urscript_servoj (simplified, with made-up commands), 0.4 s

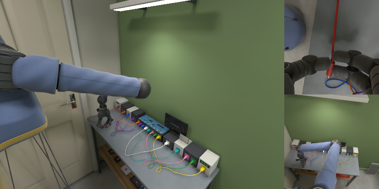R joints 72 20 -104 104 -74 -22 172, 591 19 44, 0 0 -100, 100 3 0, 1, tips 0 -12 158, 15 11 160, -15 12 160. Torso joints 891. Base. Camera 36 -882 814, 69 60 -41, 66 -75 1
servoj([1.2562, 0.3459, -1.8201, 1.8195, -1.2925, -0.3790, 3.0020])
rq_move(253)
set_thumb([0.000, -0.012, 0.158])
set_index([0.015, 0.011, 0.160])
set_middle([-0.015, 0.012, 0.160])
set_torso([0.891])
set_base([0.000, 0.000, 0.0000])

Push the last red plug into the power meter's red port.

servoj([1.4017, 0.2983, -1.8781, 1.8101, -1.2754, -0.2055, 2.7103])
rq_move(255)
set_thumb([0.000, 0.007, 0.145])
set_index([0.015, -0.006, 0.150])
set_middle([-0.015, -0.006, 0.150])
set_base([0.000, 0.000, -0.0004])
